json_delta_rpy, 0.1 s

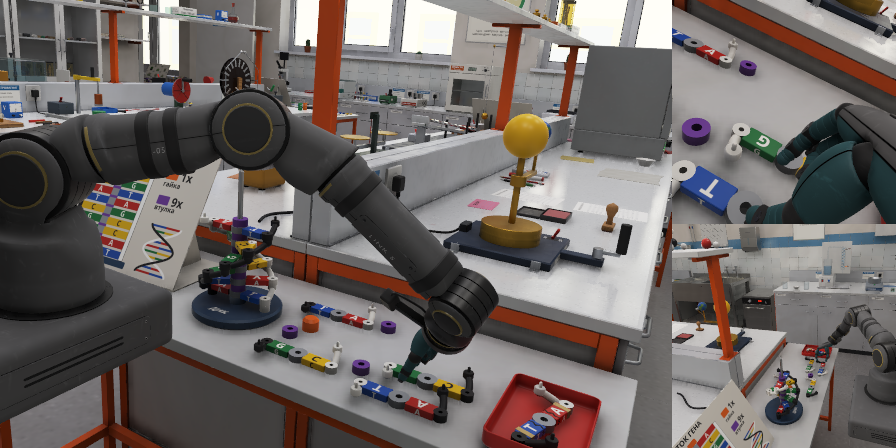R 379 -370 63, -1 42 -91, 100 2 0, 25, tips 12 13 104, 13 66 105, 5 37 62. Base. Camera -341 -646 487, 83 49 -27, 52 -85 7

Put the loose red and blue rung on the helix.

{"arm": {"position": {"x": -0.1, "y": -0.4, "z": -0.5}, "grip": 0.32}}
